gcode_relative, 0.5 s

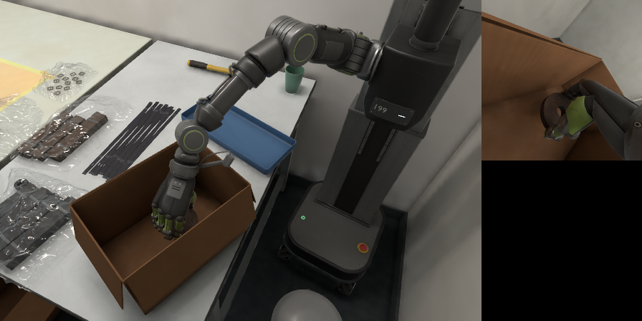R 636 -323 123, 0 -7 -100, 97 23 -2, 72, tips 16 5 114, 25 93 112, 6 94 114, -12 87 111, -29 87 96. Camera 905 -10 797, -57 -33 -75, -52 85 2

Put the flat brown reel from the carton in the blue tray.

G91 G1 X-52.6 Y-35.9 Z99.3 A-0.4 B-0.5 C0.8 S56.4
